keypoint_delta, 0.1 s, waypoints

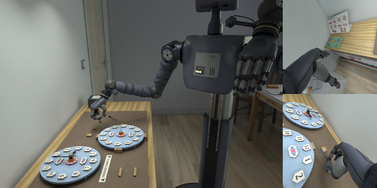R -270 515 1119, 4 100 -6, -83 0 -55, 3, tips 17 33 107, 19 58 108, 6 44 65, -11 42 57, -22 41 52. L 274 151 514, 0 100 0, 66 0 75, 96, tips 15 12 123, 21 -106 124, 4 -106 125, -13 -107 122, -28 -104 102. Base. Camera 607, -1 30 95, 100 2 0

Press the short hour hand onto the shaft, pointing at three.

R518500482497501508516501501t500502499i500497498m500500501r500500500l500500500 L500500500 B500500500
